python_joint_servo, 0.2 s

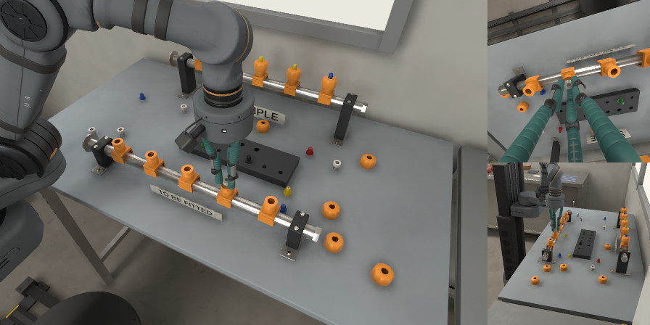R joints 23 42 24 84 -25 86 -118, 368 -404 119, 0 0 -100, -47 89 0, 18. Torso joints 676. Base. Camera -5 -618 600, 64 30 -71, 43 -90 1
arm.servo_j([0.403, 0.725, 0.415, 1.465, -0.431, 1.501, -2.051])
arm.gripper.move(0.018)
torso.move(0.676)
base.move(0.000, 0.000, 0.000)

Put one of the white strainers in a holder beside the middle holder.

arm.servo_j([0.396, 0.735, 0.420, 1.481, -0.421, 1.474, -2.042])
arm.gripper.move(0.016)
